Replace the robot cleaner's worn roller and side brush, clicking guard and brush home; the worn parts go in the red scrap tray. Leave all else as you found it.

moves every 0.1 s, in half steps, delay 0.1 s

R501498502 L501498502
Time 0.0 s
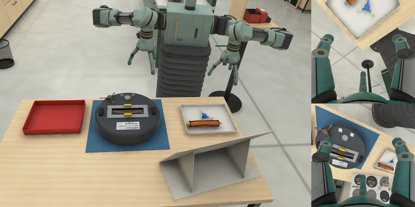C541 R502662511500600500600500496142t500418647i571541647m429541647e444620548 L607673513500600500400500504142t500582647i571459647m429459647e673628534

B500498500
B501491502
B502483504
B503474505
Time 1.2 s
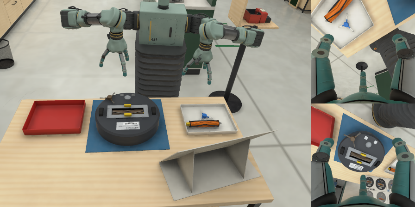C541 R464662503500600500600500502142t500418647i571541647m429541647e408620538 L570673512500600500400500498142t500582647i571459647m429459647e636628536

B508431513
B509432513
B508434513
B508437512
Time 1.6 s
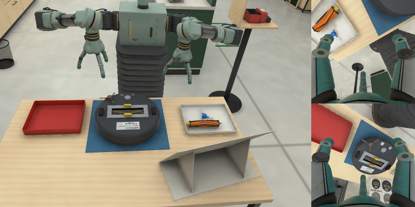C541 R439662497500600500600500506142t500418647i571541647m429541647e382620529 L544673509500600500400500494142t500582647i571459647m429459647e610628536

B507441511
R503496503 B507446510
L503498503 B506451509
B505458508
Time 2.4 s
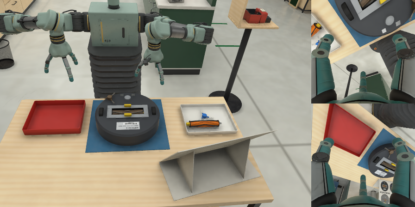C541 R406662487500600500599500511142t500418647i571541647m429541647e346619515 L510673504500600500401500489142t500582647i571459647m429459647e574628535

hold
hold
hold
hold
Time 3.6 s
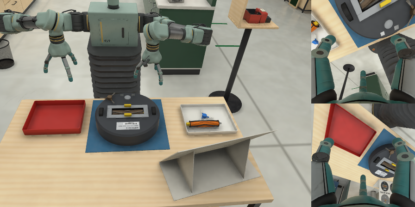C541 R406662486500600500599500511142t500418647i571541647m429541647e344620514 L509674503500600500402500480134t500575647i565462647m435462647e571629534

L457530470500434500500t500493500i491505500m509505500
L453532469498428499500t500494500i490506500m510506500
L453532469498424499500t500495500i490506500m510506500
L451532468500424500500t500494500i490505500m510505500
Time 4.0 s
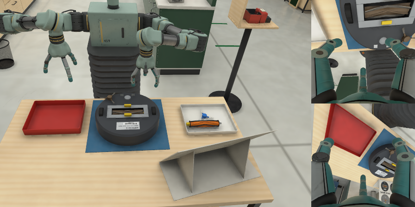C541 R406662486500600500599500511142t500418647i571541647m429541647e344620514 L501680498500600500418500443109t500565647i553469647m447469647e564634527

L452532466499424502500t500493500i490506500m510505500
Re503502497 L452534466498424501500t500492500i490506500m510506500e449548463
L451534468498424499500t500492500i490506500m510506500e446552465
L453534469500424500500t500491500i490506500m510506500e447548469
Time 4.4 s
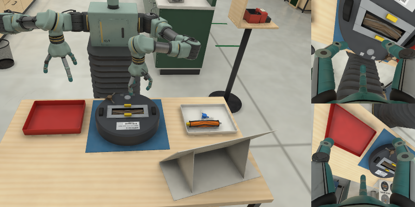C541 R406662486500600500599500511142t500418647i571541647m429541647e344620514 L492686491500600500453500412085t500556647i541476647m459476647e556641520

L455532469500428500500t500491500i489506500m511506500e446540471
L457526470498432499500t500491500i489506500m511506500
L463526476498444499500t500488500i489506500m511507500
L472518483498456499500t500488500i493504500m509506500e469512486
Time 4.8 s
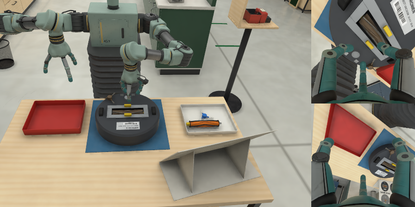C541 R406662486500600500599500511142t500418647i571541647m429541647e344620514 L484692486500600500495500400058t500545647i529483647m471483647e547648515

L484510491499474502500t500487500i495503500m505503500e483502493
Lt500487500i496502500m503502500e496500499
Lt500497499i496502499m504502499
Lt500493497i489507495m511506495
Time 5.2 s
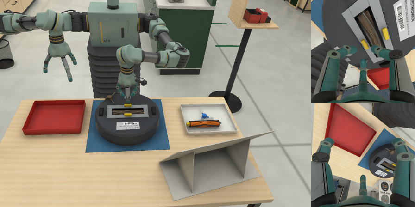C541 R406662486500600500599500511142t500418647i571541647m429541647e344620514 L481694484500600500510500401036t500529647i522487647m478488647e543650513

Lt500497499i497502499m503501499
Lt500491498i492505497m508504497
Lt500487496i488507494m512507494
L503496503t500502501i504498501m496498501
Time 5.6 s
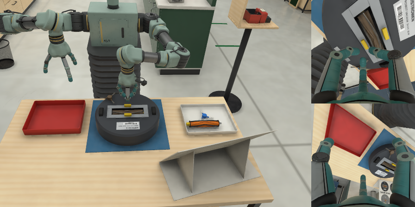C541 R406662486500600500599500511142t500418647i571541647m429541647e344620514 L481694483499600500510500401020t500522645i514492644m486492644e543650513

L503494505t500505503i509494504m490495504
hold
hold
hold
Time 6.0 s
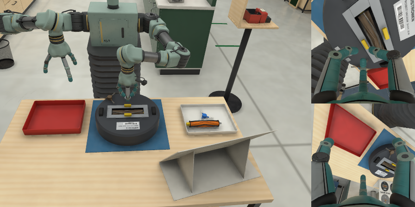C541 R406662486500600500599500511142t500418647i571541647m429541647e344620514 L481694484499600500510500401030t500524647i519488646m480489646e543650514

L501516502i501500500
L501534502
L501548502501500498500
L499548502
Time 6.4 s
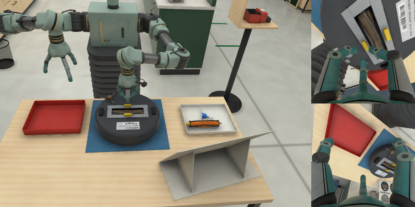C541 R406662486500600500599500511142t500418647i571541647m429541647e344620514 L481697484500600500510500401032t500525647i520488647m479488647e543651514

L499542502
L499536502
L501522502
hold
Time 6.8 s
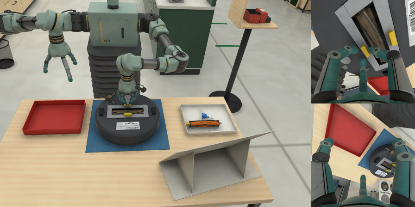C541 R406662486500600500599500511142t500418647i571541647m429541647e344620514 L481705484500600500510500401032t500525647i520488647m479488647e543656514

hold
hold
Lt500494500i496502500m505502500
hold
Lt500494500i496503500m505503500
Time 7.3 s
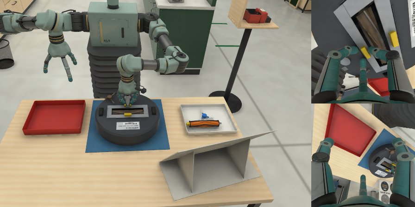C541 R406662486500600500599500511142t500418647i571541647m429541647e344620514 L481706484500600500510500401027t500522647i519489647m481489647e543657514

Lt500499500i496503500m505503500
Lt500500499i496503500m505503500
Li495502500m505503500
Li495502500m505503500
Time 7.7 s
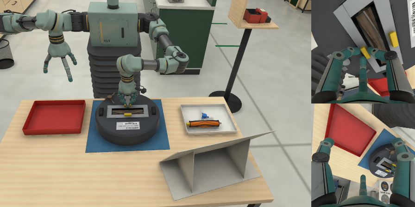C541 R406662486500600500599500511142t500418647i571541647m429541647e344620514 L481706484500600500510500401018t500521647i514492647m487492647e543657514

Li495502500m505503500
Li495503500m505503500
Li495503500m505503500
Li495503500m501501499
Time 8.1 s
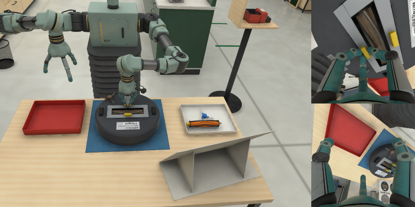C541 R406662486500600500599500511142t500418647i571541647m429541647e344620514 L481706484500600500510500401011t500521647i509495647m492495648e543657514

Lt500498499i498502499m503502498
Lt500487494i485509489m517510488
Lt500476487i473516476m529517475
Lt500469481i466520465m535521464
Lm534520465
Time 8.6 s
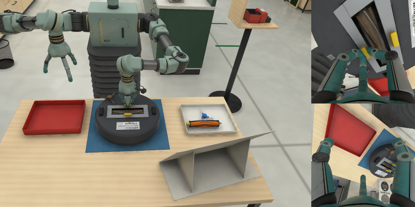C541 R406662486500600500599500511142t500418647i571541647m429541647e344620514 L481706484500600500510500401005t500519646i505497646m495497646e543658514

Lt500471482i467519467m534520466
hold
L501494502
L501492502
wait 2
L501488502
L501484502
L501482504
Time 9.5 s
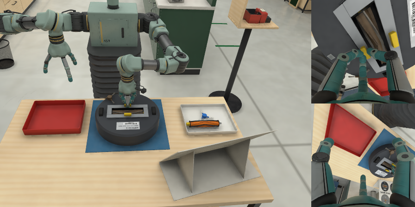C541 R406662486500600500599500511142t500418647i571541647m429541647e344620514 L481705484500600500510500401004t500518645i505496646m495496646e543657514

L501482504
L501474502
L501466502
L501470502
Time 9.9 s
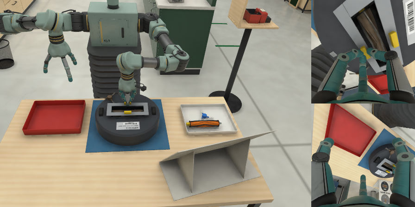C541 R406662486500600500599500511142t500418647i571541647m429541647e344620514 L481702484500600500510500401004t500518645i505496646m495496646e543655514

hold
hold
hold
hold
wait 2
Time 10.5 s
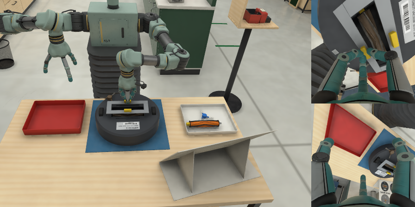C541 R406662486500600500599500511142t500418647i571541647m429541647e344620514 L481699484500600500510500401004t500518645i505496646m495496646e543653514

L501500502
hold
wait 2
L503498484
L505498462
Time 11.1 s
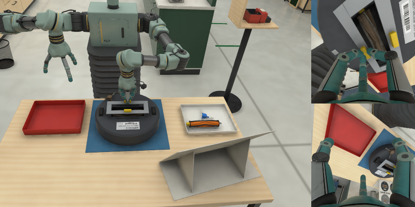C541 R406662486500600500599500511142t500418647i571541647m429541647e344620514 L481699484500600500510500401004t500518645i505496646m495496646e543653514

L508496431
L512496407
L513498391e450486480
L513500389e436488476
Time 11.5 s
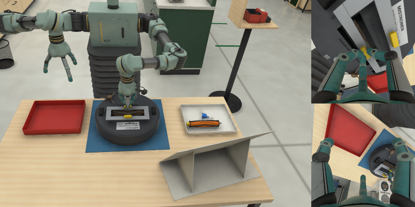C541 R406662486500600500599500511142t500418647i571541647m429541647e344620514 L482699471500600501510501401004t500518645i505496646m495496646e540650512

L511514411
L509528442
L506536473
L504530493
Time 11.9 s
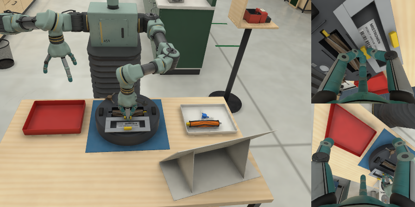C541 R406662486500600500599500511142t500418647i571541647m429541647e344620514 L484703456500600501510501401004t500518645i505496646m495496646e530649509

L502516501
L501506502t500478488i474516477m527516476
Lt500492497i490506494m510506494
L501496502t500501500i501500500m499500500
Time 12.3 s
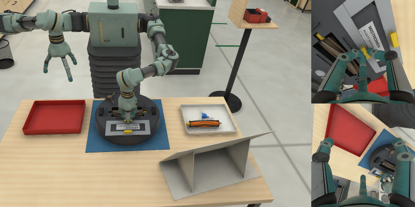C541 R406662486500600500599500511142t500418647i571541647m429541647e344620514 L484706455500600500510500401004t500518645i505496646m495496646e530652509

Lt500502500i501499500m498499500
Lt500503499i502499499m498499499
Lt500503499i503498499m497499499
Lt500511500i514492500m486492500
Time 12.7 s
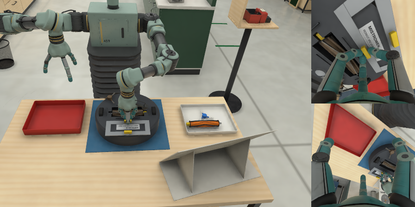C541 R406662486500600500599500511142t500418647i571541647m429541647e344620514 L484706455500600500510500401011t500522646i508495646m493495646e530652509

Lt500509501m486492501
Lt500504501i511494501m488494501
L501494502t500498501
L501478502t500495500
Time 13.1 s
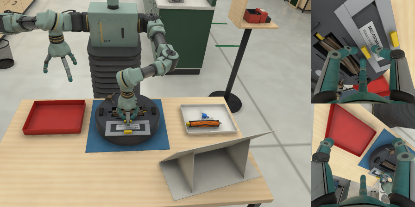C541 R406662486500600500599500511142t500418647i571541647m429541647e344620514 L484706455500600500510500401036t500530646i521487646m479488646e530652509

L505462504500496500500t500502500i507497500m494497500
L523454507498480499500t500508500i510495500m491495500
R503498503500498500500t500504500i497498500m503498500 L545456510498460499500
R518504501500490500500t500512500i490494500m510494500 L567468514499442502500
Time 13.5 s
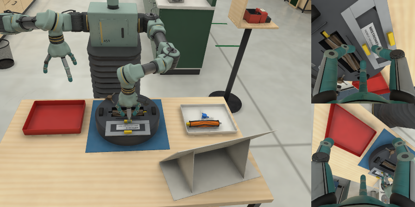C541 R406662486500600500599500511142t500418647i571541647m429541647e344620514 L486700455501600500517500401049t500533647i528484646m472484647e531649509

R539514497500480500500i490494500m510494500 L581480516499432502500
R567526493500464500500t500510499i491495499m509495499 L589492517499424502500
R587538489500450500500t500506500i491495500m509495500 L591498517500420500500
R604546488500440500500t500505500i490495500m510495500 L591498517502418501500
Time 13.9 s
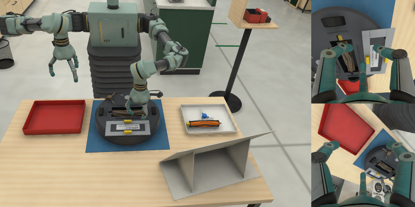C541 R413665485500600501597500526119t500432647i558534647m442534647e348621511 L500697457500600499556499417056t500536647i531482646m469482647e541649513

R609548487500436500500t500505500i490494500m510494500 L591498517502420501500e556502530
R612548488498434499500t500506500i490494500m510494500 L591496517500420500500e554496529
R610548488498434499500t500508500i490494500m510494500 L590498519500420500500e555496533
R610550488498434499500t500508500i490494500m510494500 L590496519500418500500e550504534
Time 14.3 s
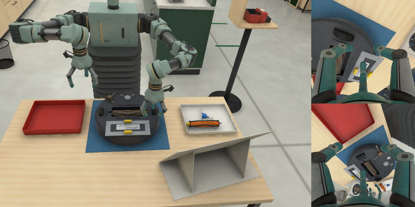C541 R433674482500600501579500561096t500439647i546527647m454527647e364623502 L516697460500600500589500454056t500536647i531482646m469482647e552650518

R610550488500434500500t500509500i490494500m510494500 L590498519500418500500e545502531
R610550488500434500500t500509500i490494500m510494500 L591498517500418500500e543502532
R611550486499436498500t500509500i491495500m509495500 L591498517500418500500e541498531
R609550485499436498500t500511500i495497500m505497500 L589496517500418500500e536506532
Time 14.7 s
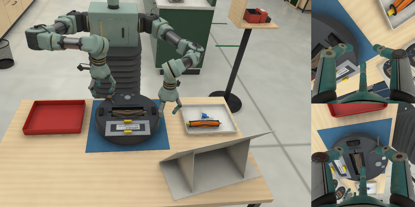C541 R452683480499600501549500587070t500450647i535520647m465520647e382626496 L532697463500600500600500502056t500536647i531482646m469482647e562650525

R609550487499436498500t500512500i496498500m504498500 L588496519500420500500e533504529
R606548489498436499500t500505500 L588496519500420500500e531500528
R600546489498438499500t500504499i492495498m508495498 L589496517500420500500e529494528
R580538491498450499500t500504500i499500500m501500500 L587498516500418500500e524500524
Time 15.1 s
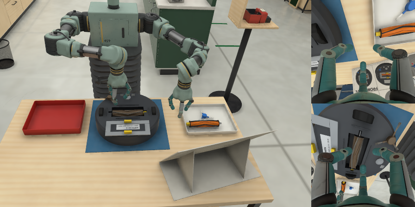C541 R472693477499600501511500599055t500461647i530517647m470517647e402631494 L548697465500600500587501550056t500536647i531482646m469482647e570650531

R559528493499462498500t500506499i495497498m505497498 L587496516500418500500e522498524
R532514497t500503500i503502500m497502500 L586496518500418500500e521494521
R513504500499490498500 L586496518501420498500
L586496518501420498500
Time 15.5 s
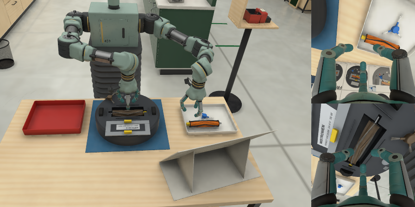C541 R483698475500600500490500599048t500466646i527515646m473516646e414634495 L564697468499600500552501585056t500536647i531482646m469482647e575649537

Ri502501501m498501501 L586502518500420500500
L585518518500422500500
L577536515500428500500
L553550512501452498500
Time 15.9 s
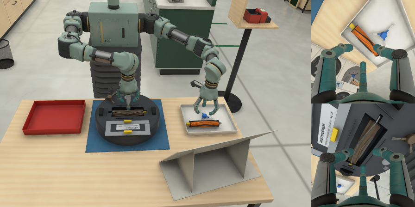C541 R483698475500600500489500599052t500466646i530517647m470517647e415634495 L580699471499600500506500600056t500536647i531482646m469482647e578650541

L523552507
L503536503499494498500
hold
hold
